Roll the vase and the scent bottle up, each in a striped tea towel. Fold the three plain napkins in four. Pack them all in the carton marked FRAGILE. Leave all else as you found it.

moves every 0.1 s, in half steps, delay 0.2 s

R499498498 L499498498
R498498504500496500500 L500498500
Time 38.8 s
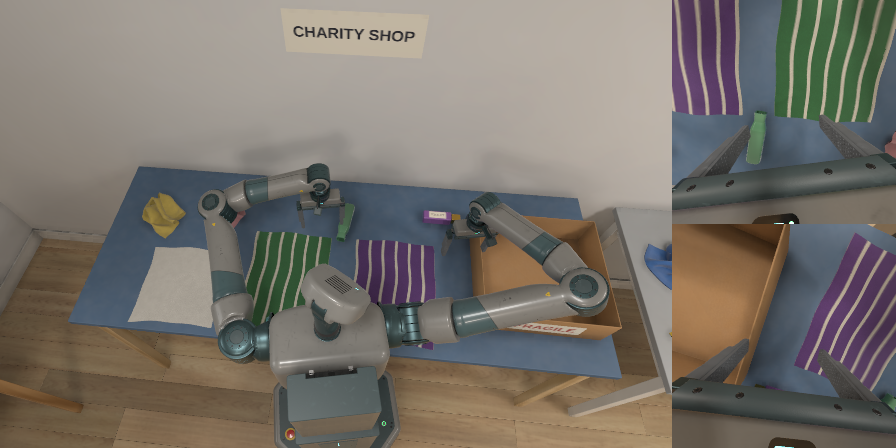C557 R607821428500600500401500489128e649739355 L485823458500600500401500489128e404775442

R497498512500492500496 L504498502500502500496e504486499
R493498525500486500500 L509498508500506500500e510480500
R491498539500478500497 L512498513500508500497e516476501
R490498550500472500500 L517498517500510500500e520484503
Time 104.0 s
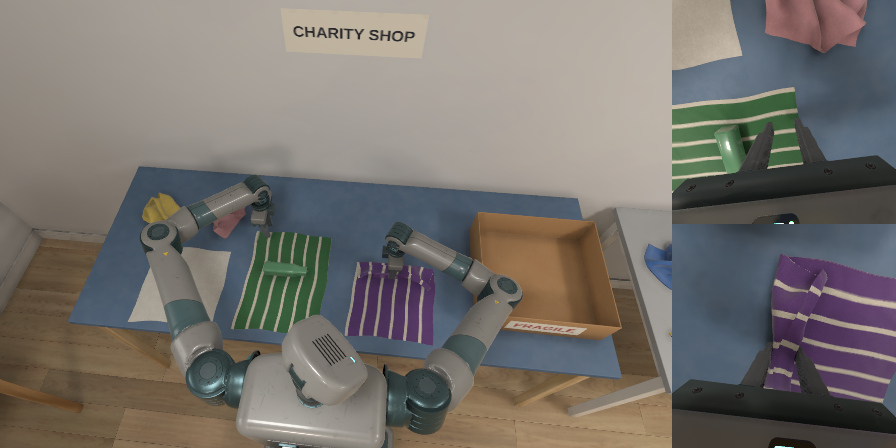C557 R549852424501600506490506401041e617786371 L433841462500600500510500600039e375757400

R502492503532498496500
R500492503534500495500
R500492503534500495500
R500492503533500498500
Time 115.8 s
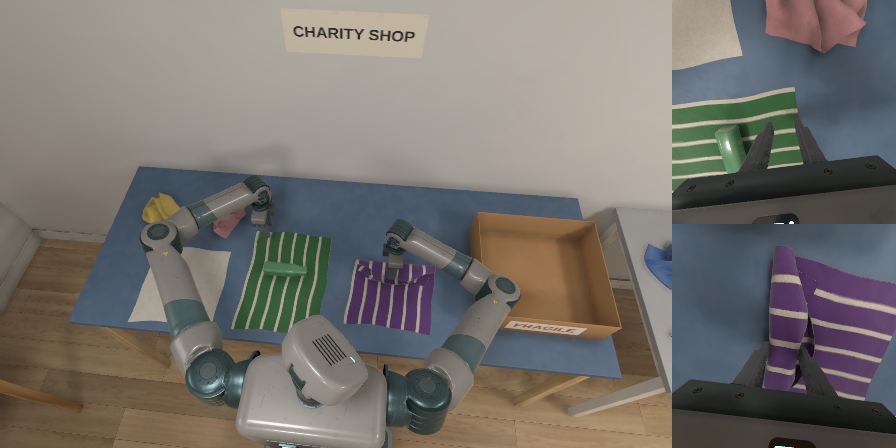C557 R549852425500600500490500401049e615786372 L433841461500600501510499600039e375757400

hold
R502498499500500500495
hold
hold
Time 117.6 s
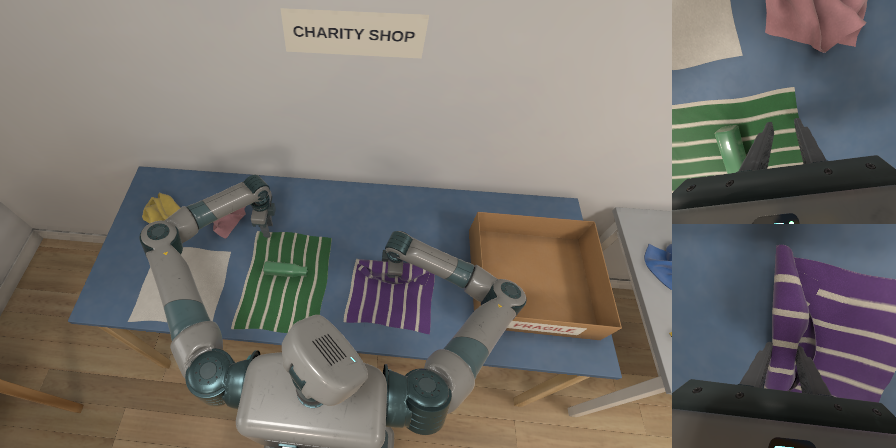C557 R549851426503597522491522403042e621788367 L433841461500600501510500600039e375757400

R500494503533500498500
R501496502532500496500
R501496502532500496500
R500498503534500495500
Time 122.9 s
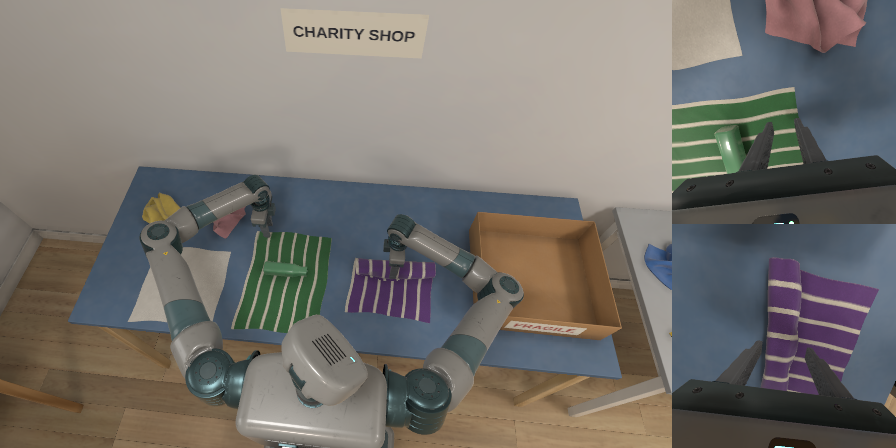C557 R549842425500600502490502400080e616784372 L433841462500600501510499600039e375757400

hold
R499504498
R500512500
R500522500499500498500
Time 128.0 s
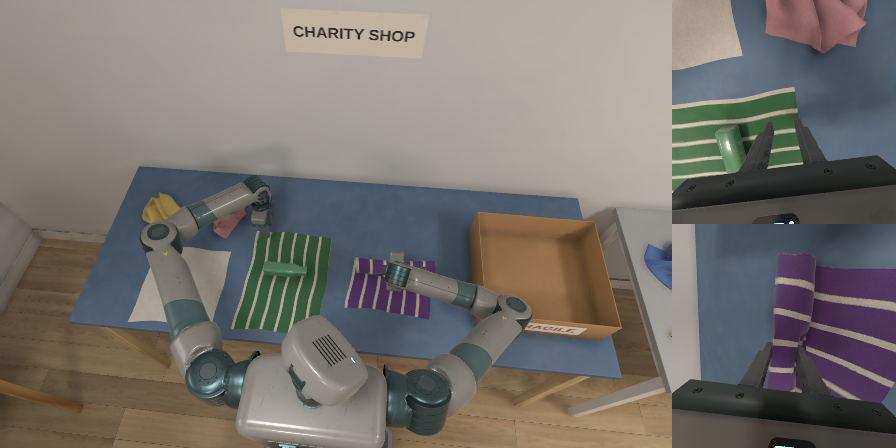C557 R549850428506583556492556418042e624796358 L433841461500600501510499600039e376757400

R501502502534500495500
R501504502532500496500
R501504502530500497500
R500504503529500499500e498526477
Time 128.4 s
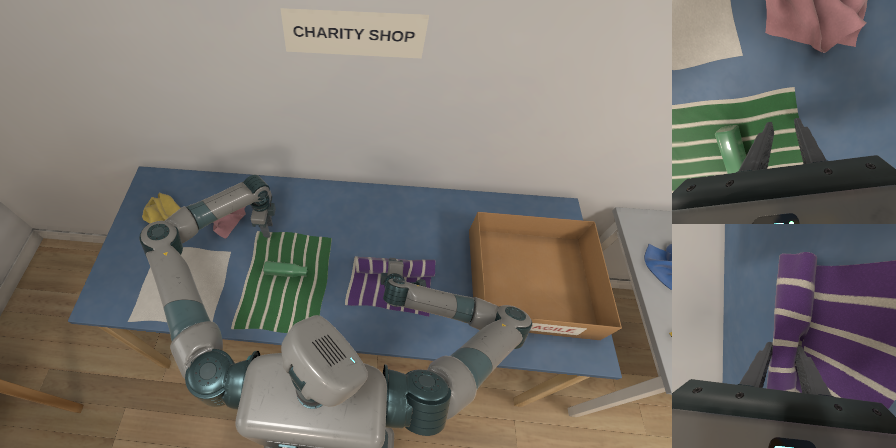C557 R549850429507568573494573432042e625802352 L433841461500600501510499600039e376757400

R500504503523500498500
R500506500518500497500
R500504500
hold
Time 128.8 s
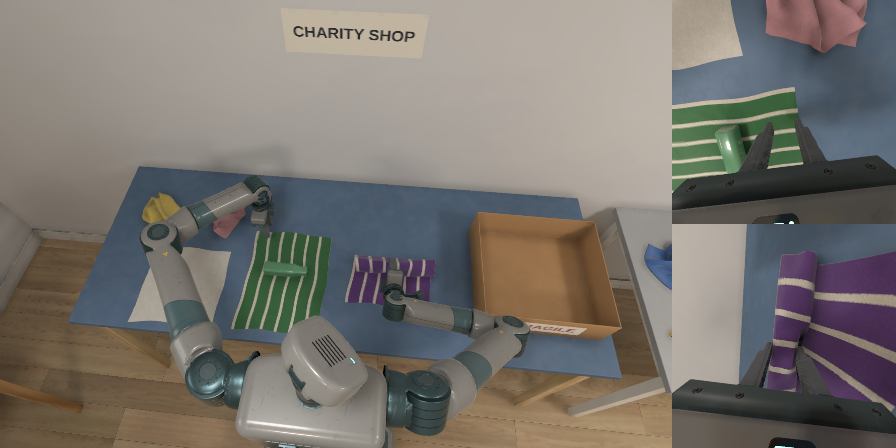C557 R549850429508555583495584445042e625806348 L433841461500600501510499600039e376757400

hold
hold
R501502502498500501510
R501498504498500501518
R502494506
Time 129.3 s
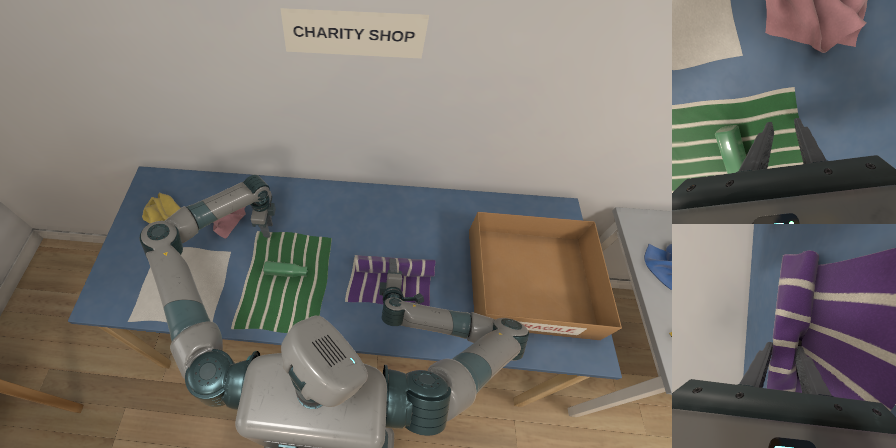C557 R549850429508552585495585448042e625807347 L433841461500600501510499600039e376757400

R502498506497500500513
R502492509
R501498504
R500496497
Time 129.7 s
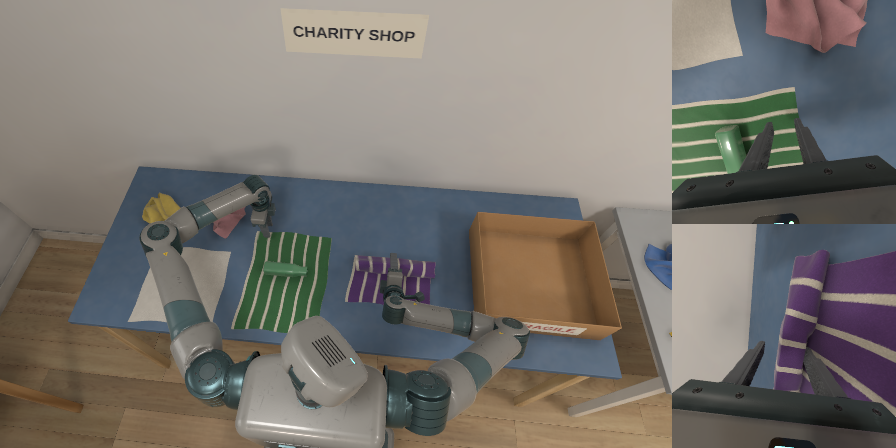C557 R549848430508552585495585448071e625806348 L433841461500600501510499600039e376757400

R499496486
R499494471
R496494458
R495494449
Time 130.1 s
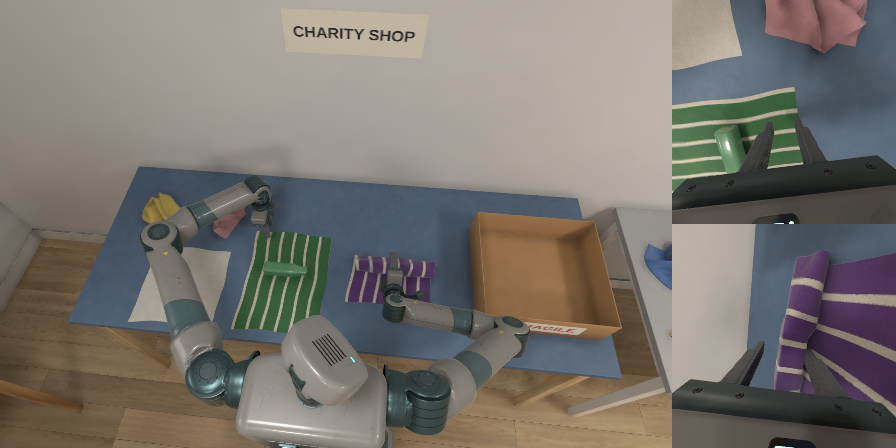C557 R549848430508553585495585447072e625806348 L433841462500600500510500600039e376757400

R495492446
R497494460490500500500
R498494477480500503503e503478520
R498494491470500503500
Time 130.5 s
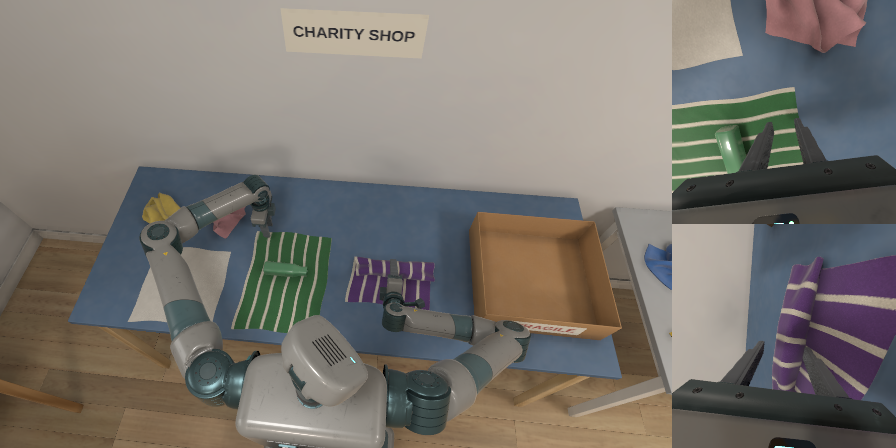C557 R548847421508553584495585447072e626808345 L433841461500600501510499600039e376757400

R499492496465500503500
R499490496465500503500
R500488497465502503504
R500490497465500503500
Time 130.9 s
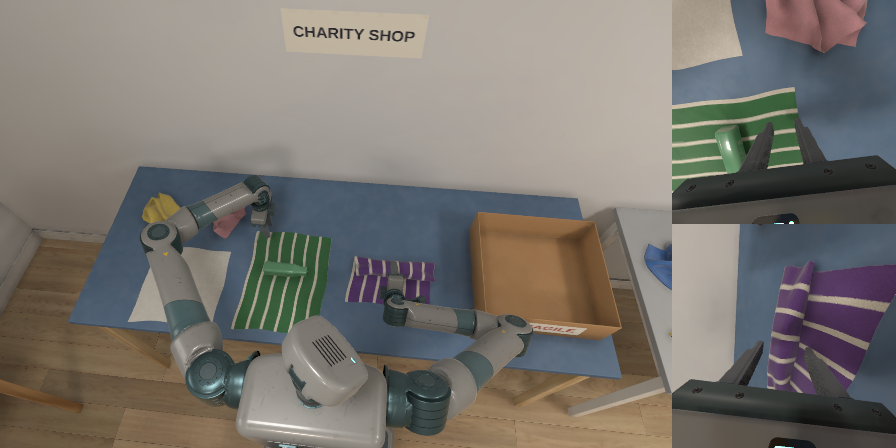C557 R548846419507568573494573432075e626801351 L433841462500600500510500600039e376757400

R499490498464500505500
R500492500464500505500
R500492500465500503500
R501494502465500503500
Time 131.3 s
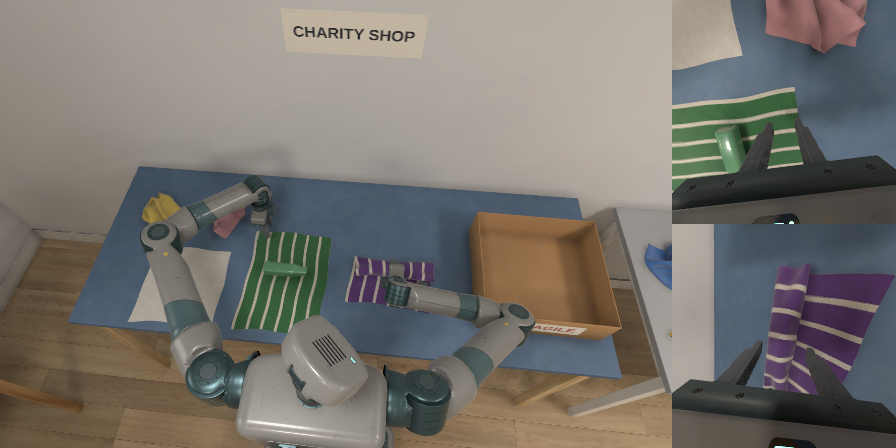C557 R548844419505582556492557418079e626795357 L433841461500600501510499600039e376757400

R502494506465500503500
R501494512465500503500
R501494514465500503500
R499494516464500505500
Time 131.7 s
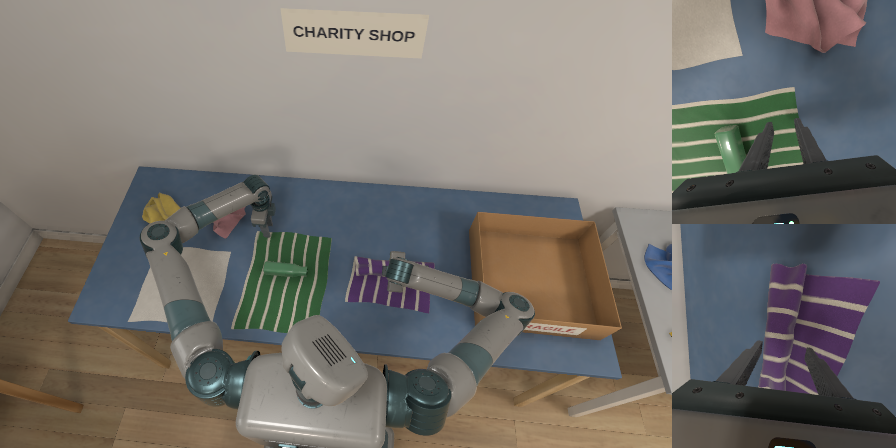C557 R549844420504592539491540409079e624791361 L433841461500600501510499600039e376757400

R501494519465502503500
R501496519467500502500
R503494520470500503500
R502494516475500503500
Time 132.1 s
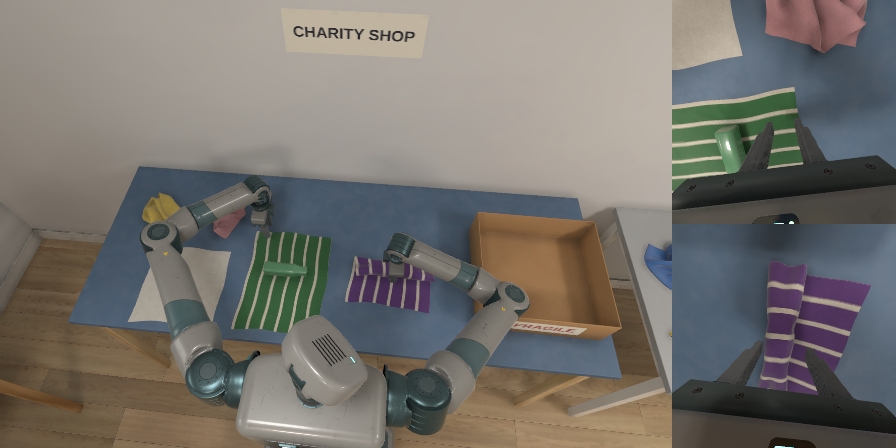C557 R549843423502598517491517402079e620787368 L433841461500600501510499600039e376757400

R501494512482500503500
hold
hold
hold
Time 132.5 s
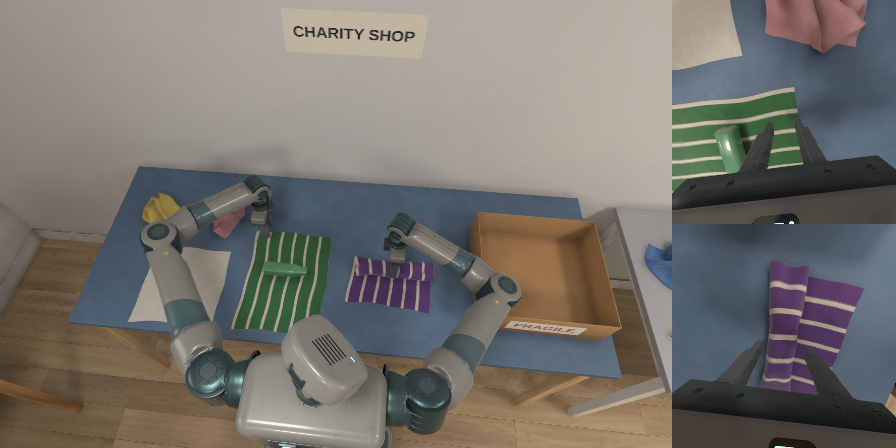C557 R549842426499600500491500400079e615785373 L433841461500600501510499600039e375757400

R502506499
R502512499
R503522500
R501528502502502499500
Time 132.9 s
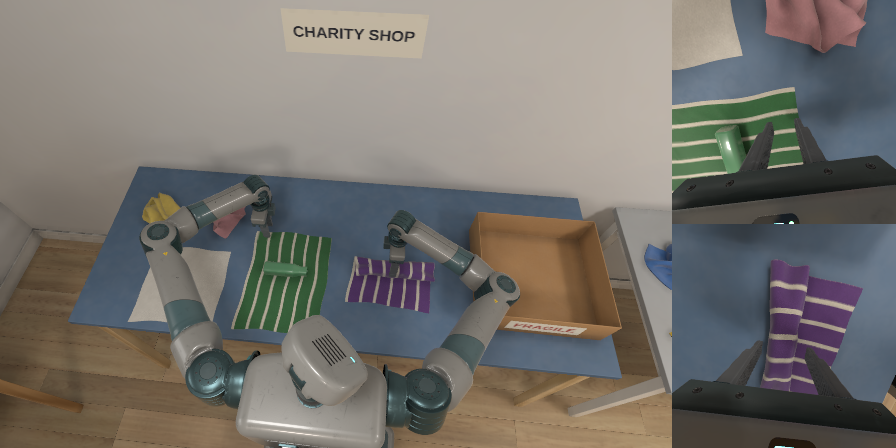C557 R549843426500600499491499400079e615785373 L433841461500600501510499600039e375757400

R500532500
R500530500
R500526500
R502520499
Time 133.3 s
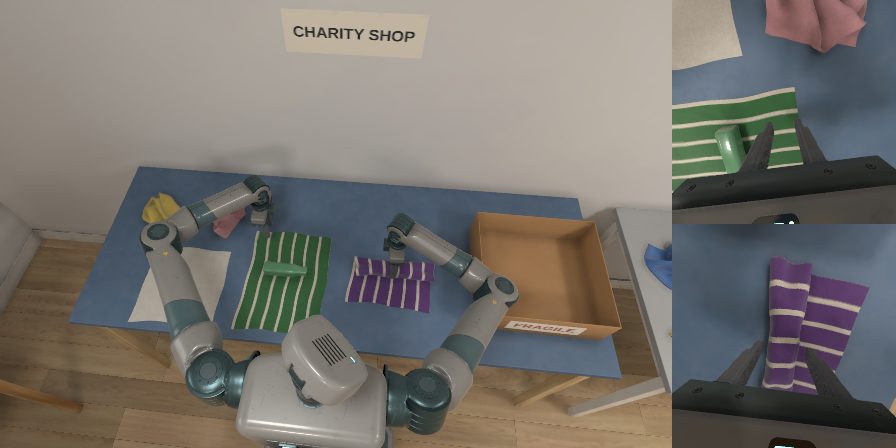C557 R549848427500600500490500401079e614788372 L433841461500600501510499600039e375757400

hold
hold
R499498498
hold
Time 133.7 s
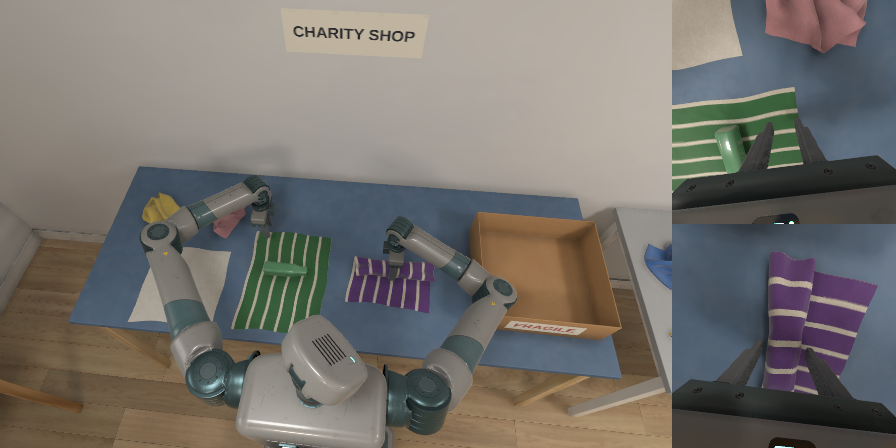C557 R549852427500600500490500401079e614789372 L433841461500600501510499600039e375757400

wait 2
R500498497500500500495
hold
R500498497502500499495
hold
R502498499500500500495
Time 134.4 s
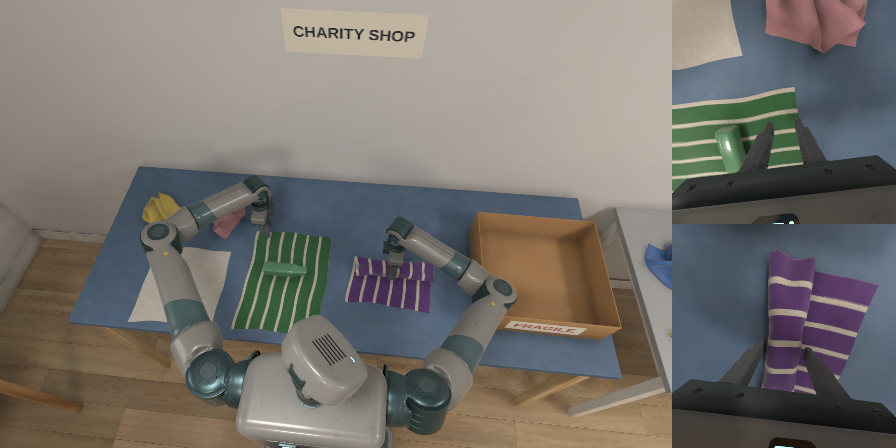C557 R549852427500600500490500401069e614789372 L433841461500600501510499600039e375757400

hold
R500498500500500500495
hold
R499498498500500500495
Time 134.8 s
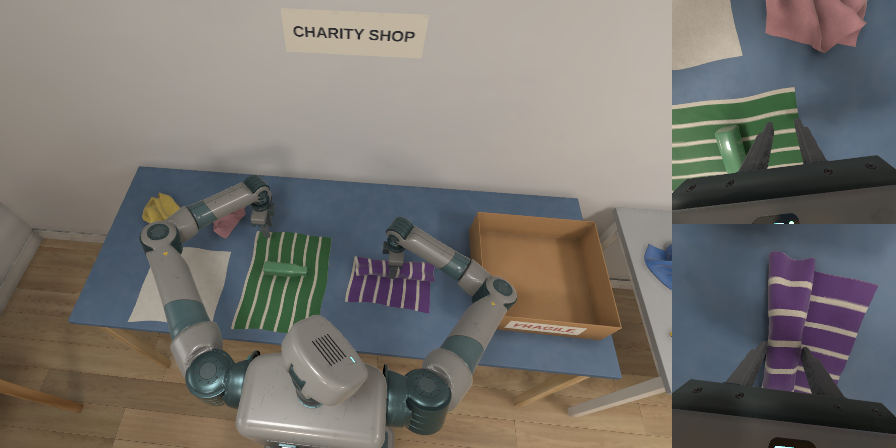C557 R549852427500600500490500401059e614789372 L433841461500600501510499600039e375757400

hold
R500498497500500500495
hold
R500498497500500500495
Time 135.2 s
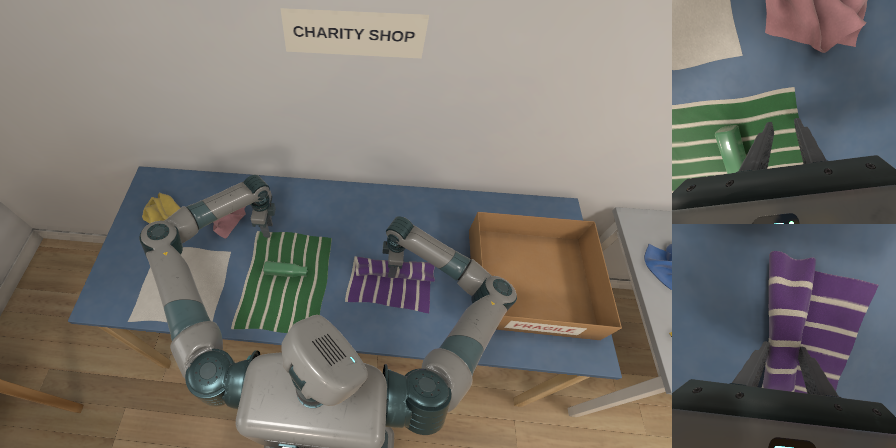C557 R549852427500600500490500401049e614789372 L433841461500600501510499600039e375757400

hold
R500498497500500500495
hold
hold
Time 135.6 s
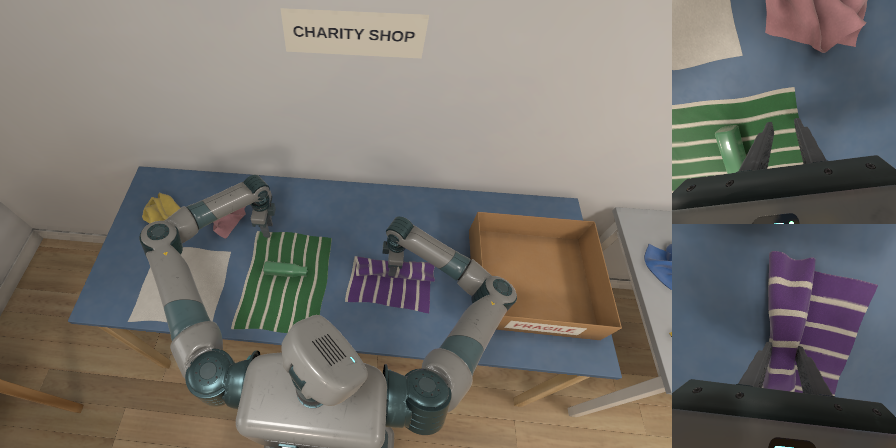C557 R549852427500600500490500401042e614789372 L433841461500600501510499600039e375757400

hold
R500498500506500501495
R500496500512500499500
R500496500519500499500
R500494500523498498500e520498483
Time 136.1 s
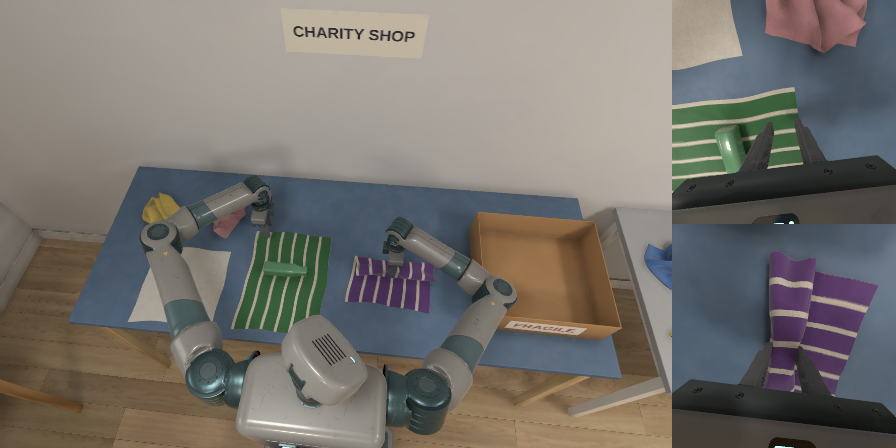C557 R549852427500600501490501401042e614789372 L433841461500600501510499600039e375757400

R500494500529498499500
R500492500532500499500
R500494500533500498500
R501492502532500496500
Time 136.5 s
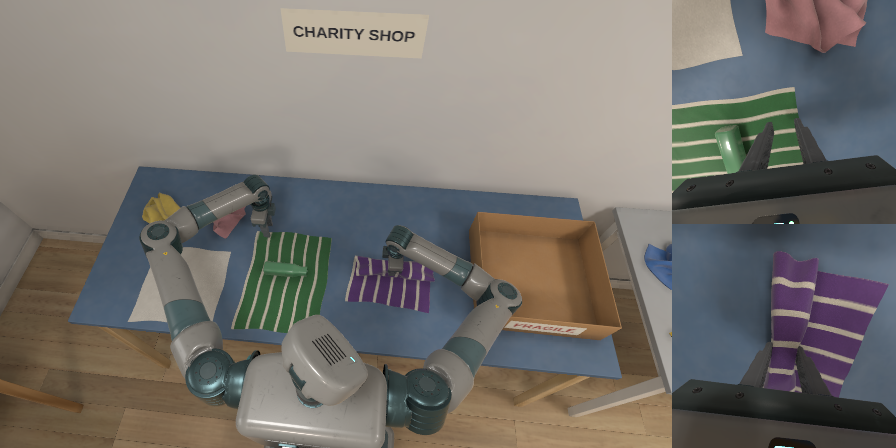C557 R549851428502598517491517402042e619790367 L433841461500600501510499600039e375757400

R501494502532500496500
R501494502533500498500
R500494500533500498500
R500496500535500497500
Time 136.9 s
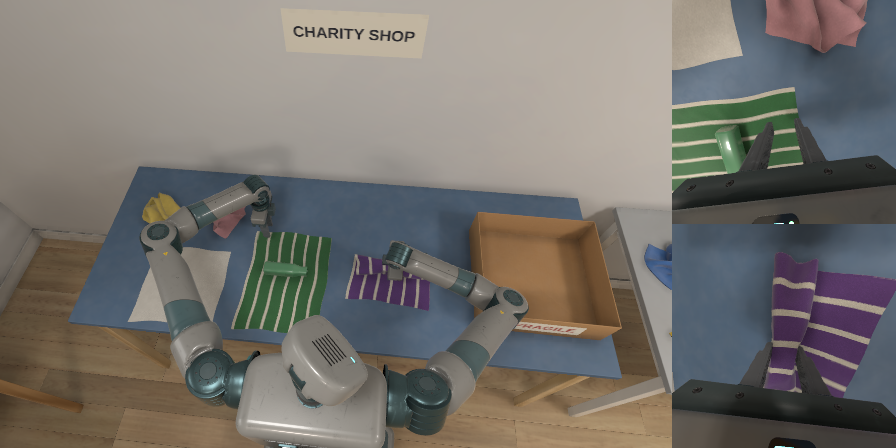C557 R549850428504593537491537408042e622792362 L433841461500600501510499600039e376757400

R500496500534500495500
R498498501534500495500
R500498503533500498500
R500500500533500498500
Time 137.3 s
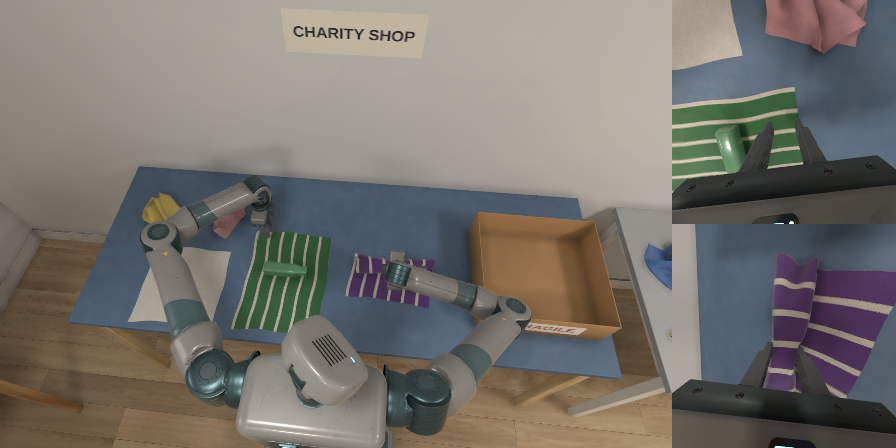C557 R549850428505584554492554416042e624796358 L433841461500600501510499600039e376757400

R501500502533498498500
R500500500534498495500
R501500502532500496500
R498502501528500497500
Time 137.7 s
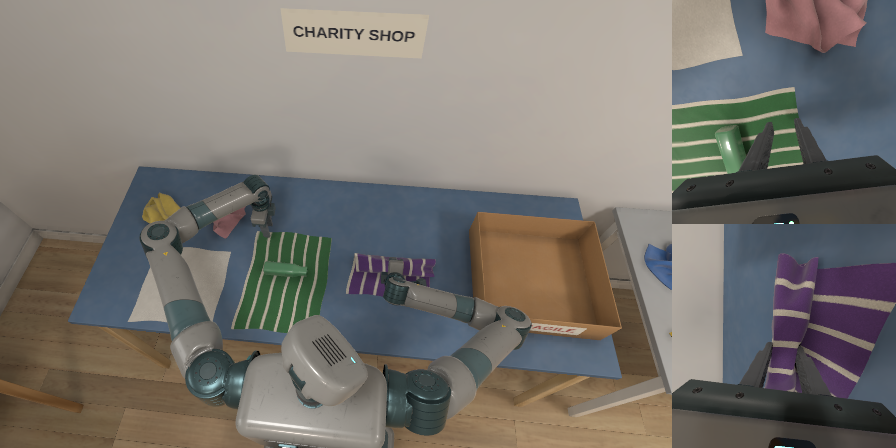C557 R549850429507569572493572431042e625803351 L433841461500600501510499600039e376757400

R498500501523500498500
R499500498519500499500
hold
hold
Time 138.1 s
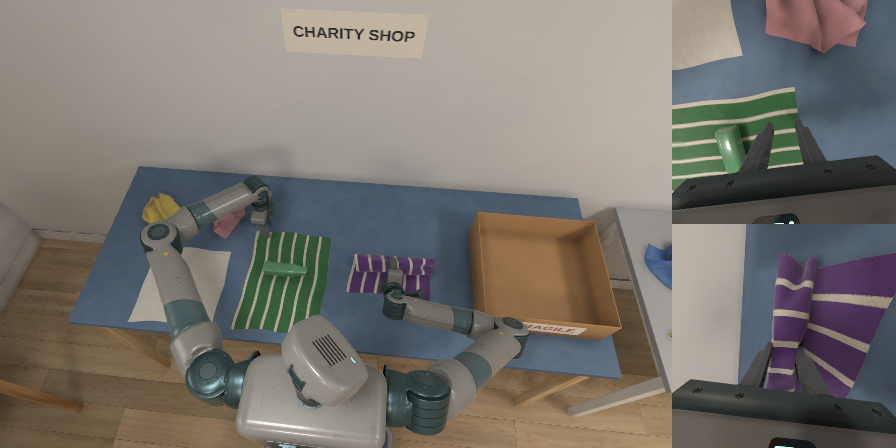C557 R549850430508556583495583445042e624808347 L433841461500600501510499600039e376757400

hold
R500498500
hold
hold
hold
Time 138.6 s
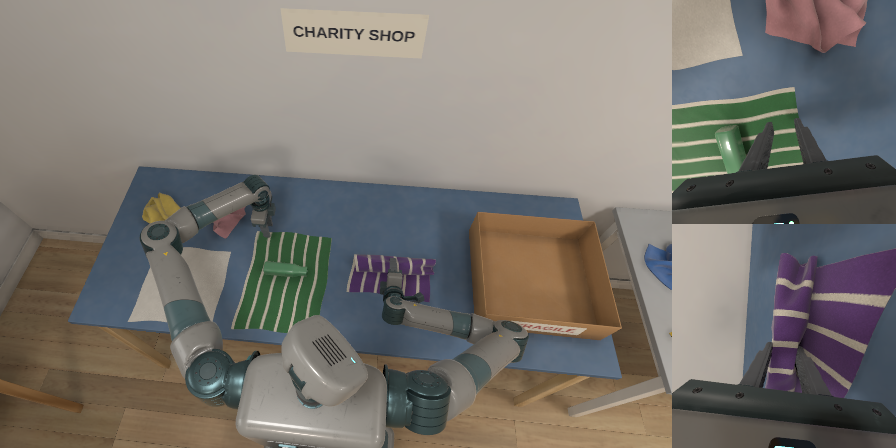C557 R549851430508553584495585447042e624809346 L433841461500600501510499600039e376757400

hold
R500498500
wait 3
R500496500500500500510
R500494503500500500518
R501490504
R501494504500500500513e500490510
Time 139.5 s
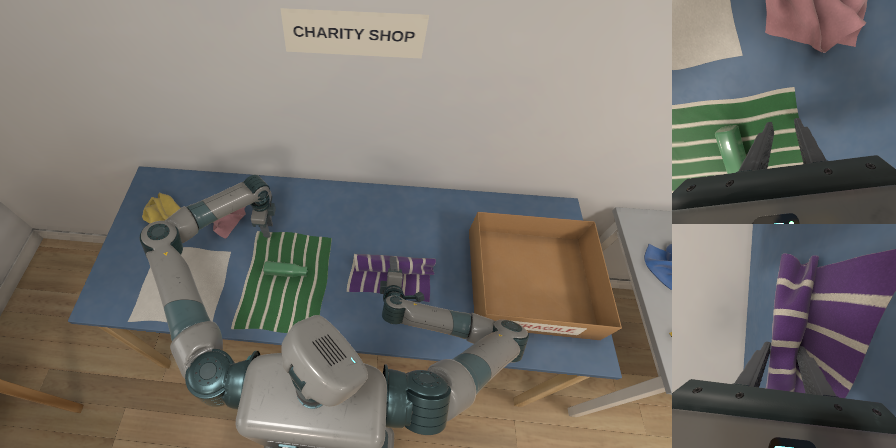C557 R549849430508552585495585448060e624808346 L433841461500600501510499600039e376757400

R502490506
R500494503
R499494496
R499494486
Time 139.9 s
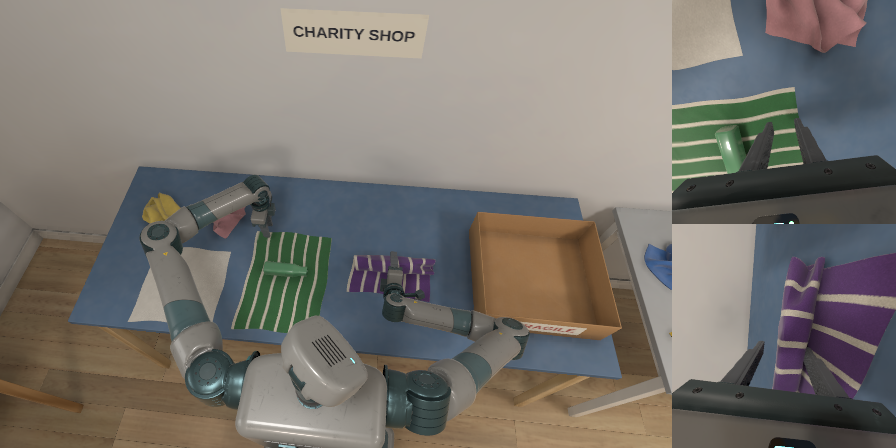C557 R550848431508553585495585448073e625806348 L433841461500600501510499600039e376757400

R497494470
R496494458
R496492448
R495492446497500500500
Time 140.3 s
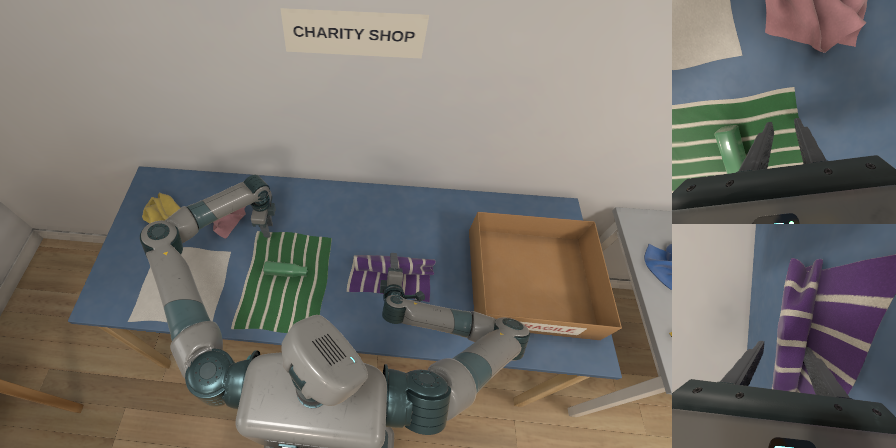C557 R549847427508553585495585447073e625807347 L433841461500600501510499600039e376757400

R496494458490500500500
R498494477478500501503
R498492491472500503500
R499492496467500502503
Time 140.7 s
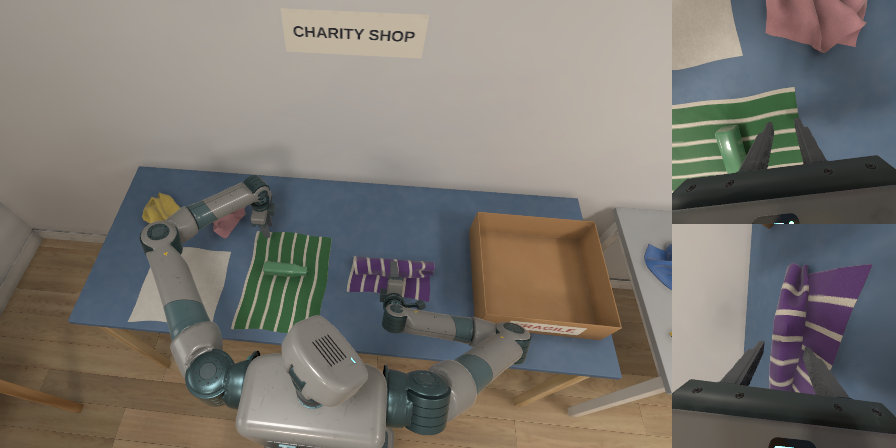C557 R548846420508558581495582443074e626807346 L433841461500600501510499600039e376757400

R499490496465500503500e499458543
R499488496465500503500
R499488496465502503500
R499490496465502503500
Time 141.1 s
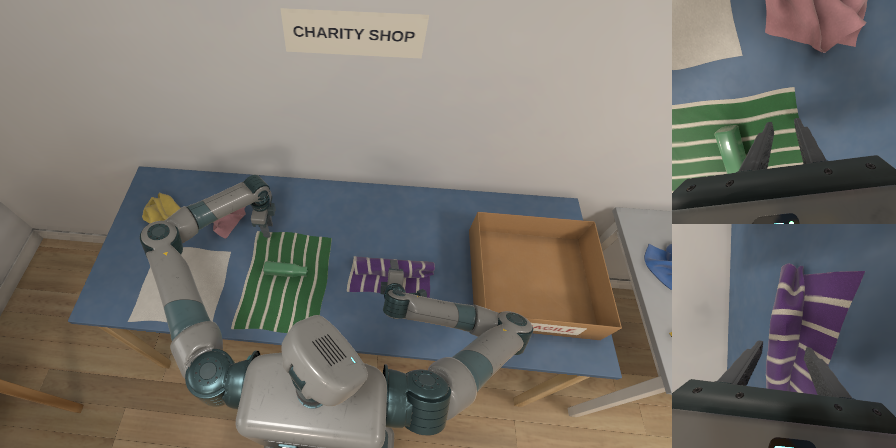C557 R548845419507572570494570429077e626802350 L433841461500600501510500600039e376757400

R500492497465500503500
R499492498464500505503
R500494503464500505500
R500494507465500503500
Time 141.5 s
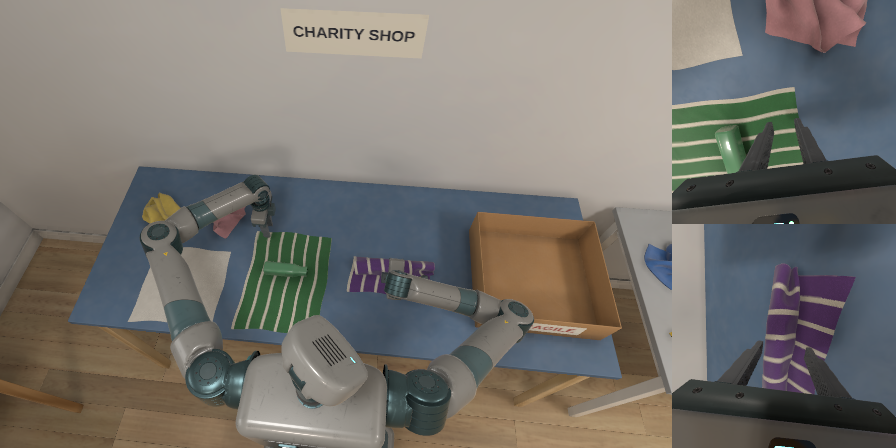C557 R548844419505587550492550414080e625795358 L433841461500600501510499600039e376757400

R502494509465500503500
R501494512465500503500
R502494516465500503500
R503494520465500503500
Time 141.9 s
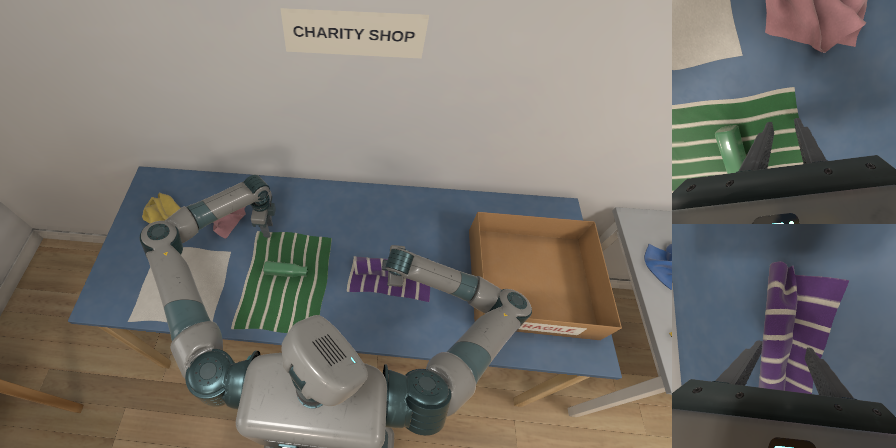C557 R549843421503596529491529405080e622790364 L433841461500600501510499600039e376757400

R501494522468500504500
R503494520470500503500
R500494517477500502500
R501496512484500502500
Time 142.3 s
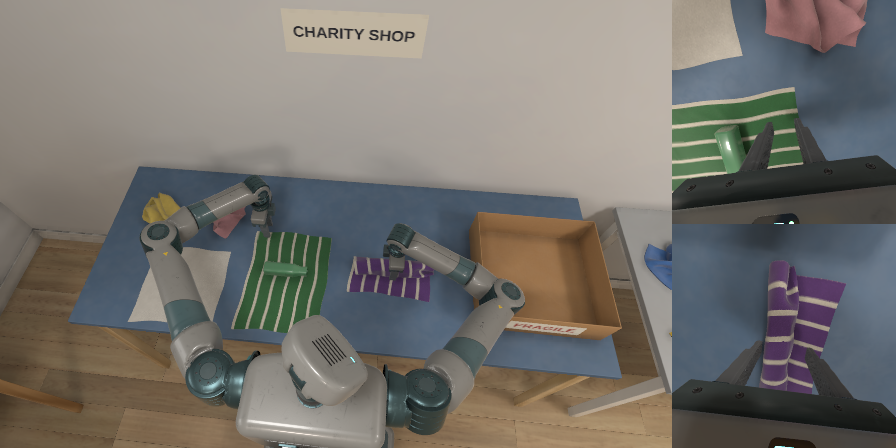C557 R549842425501600508491508401080e617787371 L433841461500600501510499600039e375757400

R501498504491500502500
hold
hold
hold
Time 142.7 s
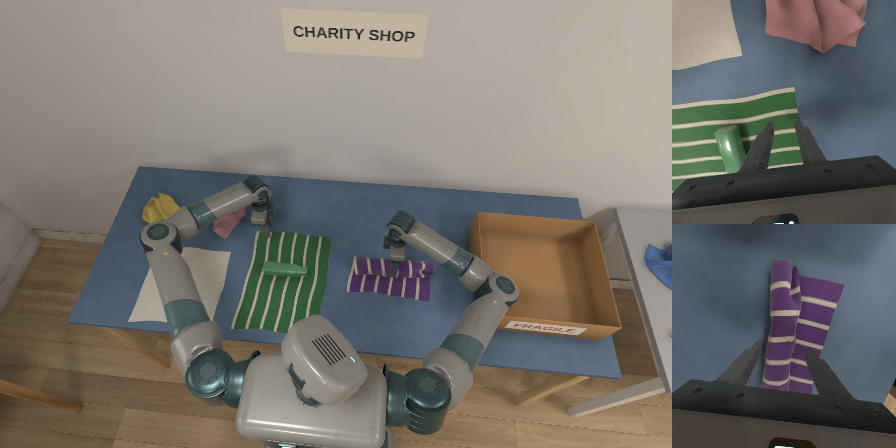C557 R549842427500600500491500400080e614786373 L433841461500600501510499600039e375757400

R500504500
R500512500
R501522502
R501528502
R500532503
